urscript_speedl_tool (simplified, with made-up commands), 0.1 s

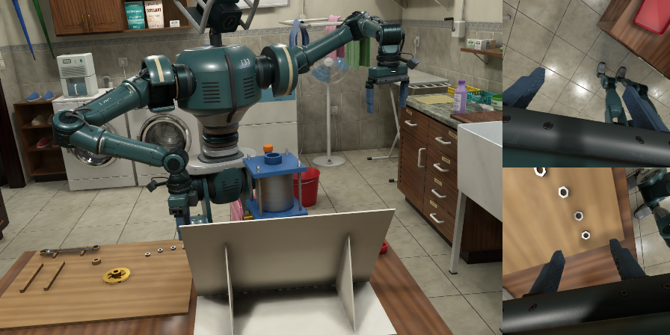R -225 575 1154, 1 100 -1, 5 1 100, 64. L 395 295 1353, 0 100 0, -92 0 -39, 110. Base. Camera 1463, -2 33 95, 100 6 0

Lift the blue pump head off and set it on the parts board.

right: speedl(in_tool([-0.054, -0.002, -0.221, -0.02, 0.02, 0.61]), a=5)
right: rq_move(106)
left: speedl(in_tool([0.000, 0.000, 0.000, 0.00, 0.00, 0.00]), a=5)
left: rq_move(0)
set_base([0.000, 0.000, 0.00])
